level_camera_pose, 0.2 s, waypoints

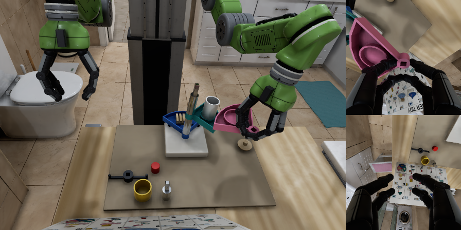R -202 333 413, 2 94 -34, 97 6 22, 40, tips 18 -28 146, 18 28 147, -18 28 146, -18 -28 146. L 219 412 390, -21 97 -15, 65 2 -76, 21, tips 18 18 146, 18 -19 146, -18 -6 141, -18 5 141. Base. Camera 1497, 5 68 73, 100 -7 0
R450583353502594466597506522040t500500500i500500500m500500500r500500500 L555603347479597485565502424021t500500500i500500500m500500500r500500500 B500500500

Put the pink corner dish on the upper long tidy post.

Rt500499500m500500499r500500499 L551599353481597484576504435007t500479491i502532483m500516491r500485491 B501500500
